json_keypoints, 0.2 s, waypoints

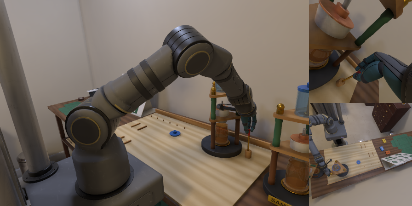R 623 -115 134, 10 0 -100, 99 2 10, 8, tips 13 28 104, 18 49 105, 4 50 105. Base. Camera -95 -416 492, 60 74 -30, 76 -65 -8
{"arm": {"points": [611.5, -115.6, 253.9, 609.4, -115.4, 133.1, 637.4, -114.7, 135.9], "thumb": [13.2, 28.4, 104.5], "index": [17.8, 48.5, 105.4], "middle": [3.6, 49.7, 104.9]}, "base": [0.0, 0.0, 0.000]}

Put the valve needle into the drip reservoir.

{"arm": {"points": [611.6, -115.5, 253.0, 613.1, -115.2, 132.5, 633.7, -114.7, 134.6], "thumb": [12.2, 32.4, 104.5], "index": [17.8, 43.5, 105.4], "middle": [3.6, 45.7, 104.9]}, "base": [0.0, 0.1, 0.000]}
